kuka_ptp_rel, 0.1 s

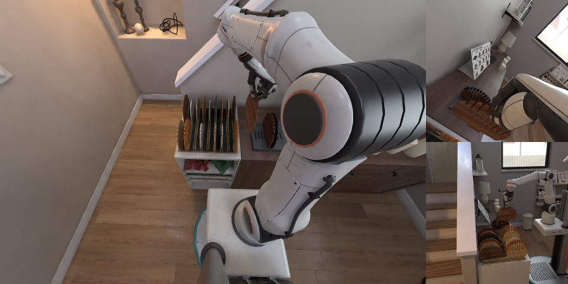R joints -13 5 97 -71 107 74, 548 -26 384, -1 -2 -100, 0 -100 2, 0, tips 21 56 177, 33 77 178, 9 77 178, -14 60 80, -31 60 73. Torso joints 578. Base. Camera 11 159 811, 54 2 -84, 3 -100 0

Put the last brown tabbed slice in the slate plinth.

PTP_REL {A1 2.70, A2 -0.06, A3 0.12, A4 0.61, A5 -2.28, A6 -0.99}
